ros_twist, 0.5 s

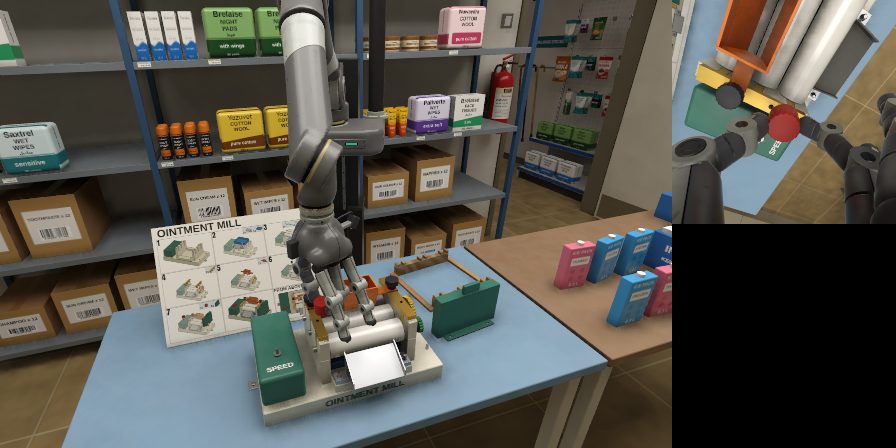R 668 78 222, -1 0 -100, 66 75 0, 27, tips 0 -26 175, 30 99 175, 0 24 178, -30 97 176. Base. Camera 1247 193 664, -89 -13 -43, -13 99 -3

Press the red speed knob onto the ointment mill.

twist: {linear: {x: 0.073, y: -0.166, z: -0.108}, angular: {x: 0.00, y: 0.00, z: 0.00}}
gripper: {position: 0.012}
thumb: {thumb_x: 0.000, thumb_y: 0.000, thumb_z: 0.000}
index: {index_x: 0.000, index_y: 0.000, index_z: 0.000}
middle: {middle_x: 0.000, middle_y: 0.000, middle_z: 0.000}
ring: {ring_x: 0.000, ring_y: 0.000, ring_z: 0.000}
cmd_vel: {linear: {x: 0.000, y: 0.000}, angular: {z: 0.000}}
